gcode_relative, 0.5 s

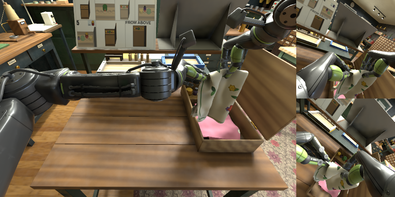R 504 -242 321, 1 1 -100, 100 5 1, 0, tips 15 31 123, 21 46 124, 8 46 125, -13 47 122, -28 49 109. L 494 -166 312, 20 -89 -41, -98 -21 -1, 0, tips 14 -39 126, 22 -51 126, 5 -48 125, -12 -47 122, -27 -49 109. Base. Head 0 40. Camera 108 9 541, 76 -1 -65, 0 -100 1

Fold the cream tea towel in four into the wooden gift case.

T1 G91 G1 X0.0 Y0.0 Z0.0 A0.0 B0.0 C0.0 S0.0
T2 G91 G1 X1.8 Y9.5 Z4.5
